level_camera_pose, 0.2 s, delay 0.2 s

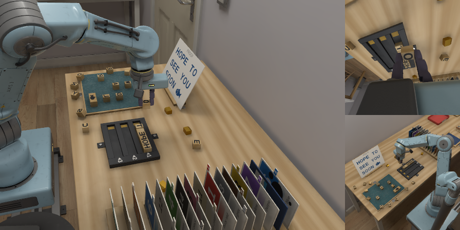R -68 539 826, 1 100 0, 98 -1 20, 23. Camera 632, 3 58 82, 100 -5 0
R483635456501600500598499520023

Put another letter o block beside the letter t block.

R476646454501600500595499531017
